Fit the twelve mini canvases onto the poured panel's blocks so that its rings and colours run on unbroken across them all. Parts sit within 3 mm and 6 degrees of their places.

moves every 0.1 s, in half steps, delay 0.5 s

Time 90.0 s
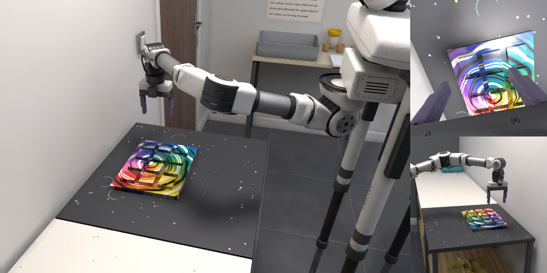C531 R463646529500600500598500478090e515590454

hold
hold
hold
hold
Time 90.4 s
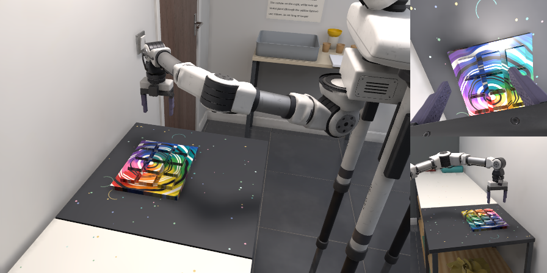C531 R463646530500600500598500478090e515590455

hold
hold
hold
hold
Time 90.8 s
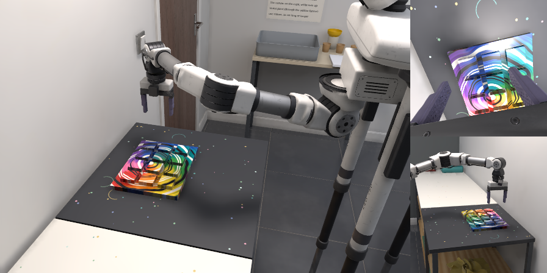C531 R463646530500600500598500478090e515590455

done
